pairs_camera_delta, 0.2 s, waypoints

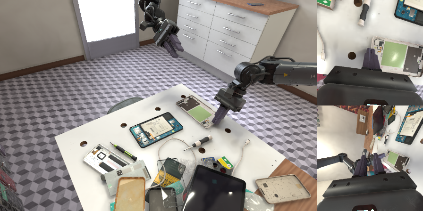R 68 -201 659, 41 83 -39, -55 56 62, 22. L 230 60 703, -39 84 39, -60 -55 58, 0. Camera 520, 5 -75 -66

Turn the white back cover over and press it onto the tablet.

R: position x=+0 y=+0 z=+0 | L: position x=-7 y=-17 z=-15 rotation rx=-0.8 ry=+2.0 rz=+3.0 grip=+1
